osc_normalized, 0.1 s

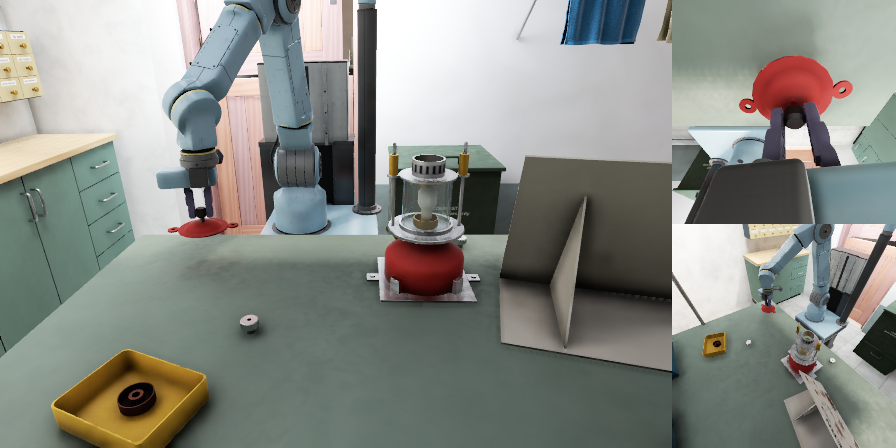R 413 -129 110, 1 -1 -100, 22 -97 1, 21. Base. Camera 1184 180 405, -92 -7 -39, -6 100 -3

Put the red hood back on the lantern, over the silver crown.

[0.021, 0.135, 0.094, 0.004, 0.001, -0.019, 1.00, 0.000, 0.000, 0.000]
